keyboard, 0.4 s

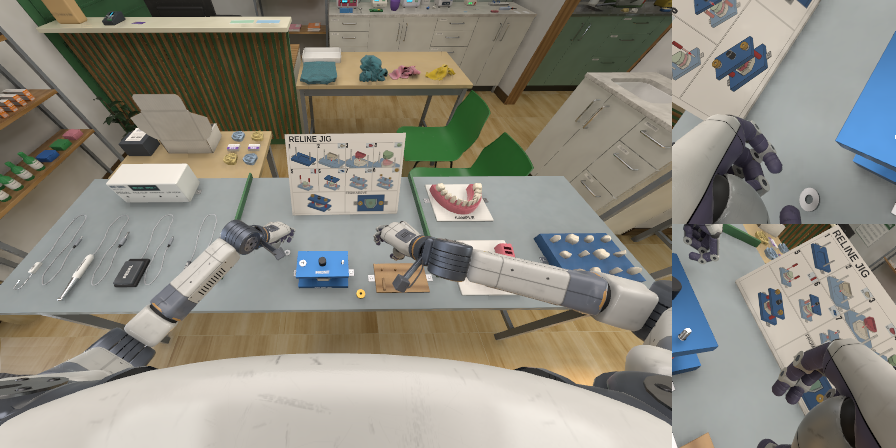R 146 565 320, -1 97 25, -59 -20 78, 39, tips 15 20 124, 23 73 125, 6 74 125, -10 40 66, -21 39 60. L -176 675 386, 0 100 0, -49 0 -87, 18, tips 17 -24 106, 17 -70 108, 7 -43 75, -10 -40 66, -22 -39 59. Base. Head 0 54. Camera 713, 0 81 58, 100 0 0

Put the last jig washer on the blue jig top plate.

L> f23
